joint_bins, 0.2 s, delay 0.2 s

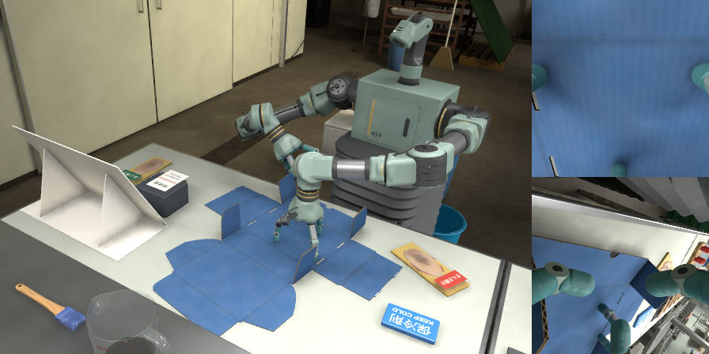R joints 36 54 -24 131 -103 100 126, 330 -148 100, -10 73 -67, 11 68 73, 47, tips 0 -32 133, 27 16 133, -27 16 132. L joints 93 5 -101 76 -114 96 -23, 530 -29 16, 0 0 -100, 44 -90 0, 131, tips 0 73 146, 63 -38 146, -63 -38 146. Torso joints 260. Base. Camera 1427 499 803, -70 -52 -49, -61 79 4

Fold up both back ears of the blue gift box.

142 122 119 109 126 134 118 84 128 128 128 128 128 128 128 128 128 128 128 128 128 128 128 128 231 128 127 128 128 129 128 128 129 128 128 128 128 128
